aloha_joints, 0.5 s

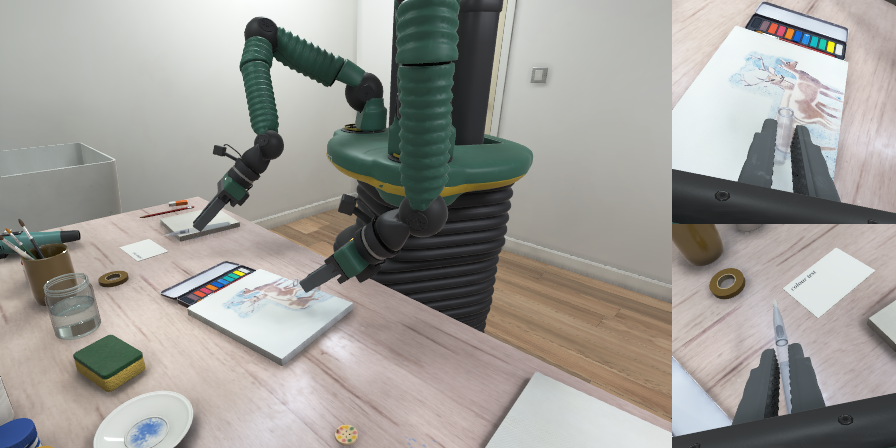R joints 9 57 42 125 41 -56 137, 537 -25 89, 70 3 -71, 4 -100 0, 12. L joints 63 48 -4 135 76 52 -6, 317 316 82, 57 -51 -64, -67 -74 0, 16. Torso joints 633. Base. Camera 431 977 458, -22 -90 -36, -97 24 0
[1.095, 0.845, -0.070, 2.359, 1.328, 0.905, -0.099, 0.15, 0.154, 1.003, 0.727, 2.175, 0.713, -0.981, 2.398, 0.11, 0.633, 0.000, 0.000, 0.000]

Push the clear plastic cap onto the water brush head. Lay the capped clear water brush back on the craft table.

[0.811, 0.830, 0.071, 2.224, 1.228, 0.853, 0.126, 0.00, 0.389, 0.929, 0.728, 2.333, 0.284, -0.742, 2.322, 0.00, 0.633, 0.000, 0.000, 0.000]
